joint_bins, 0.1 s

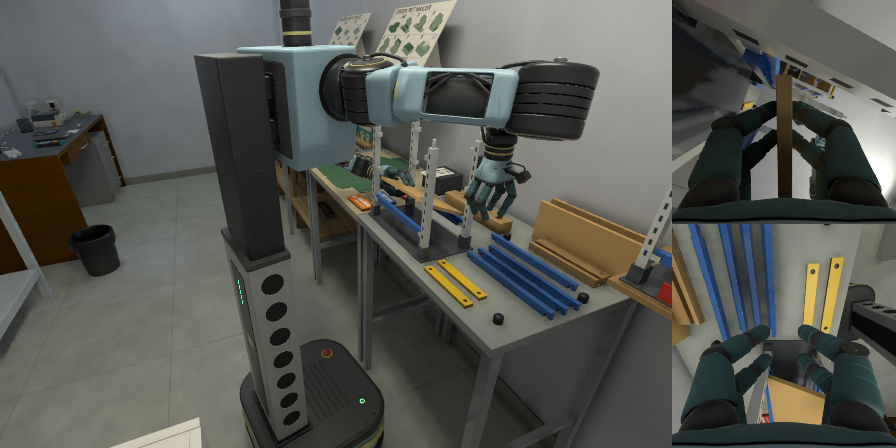R joints 98 74 -113 123 -97 75 60, 390 -287 965, 1 0 -100, -98 18 -1, 28, tips 19 -22 131, 19 22 131, -19 22 131, -19 -22 131. L joints 21 41 -53 78 -30 52 -95, 445 60 898, 16 -98 -7, 39 0 92, 3, tips 19 8 130, 19 -10 130, -19 -10 130, -19 9 130. Torso joints 772. Base. Camera -312 -763 1350, 44 76 -47, 86 -52 -3

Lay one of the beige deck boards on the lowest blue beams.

124 122 119 116 127 116 124 64 128 128 128 128 128 128 128 128 128 128 128 128 127 125 130 124 128 132 120 0 128 128 128 128 128 128 128 128 128 128 128 128 128 128 128 128
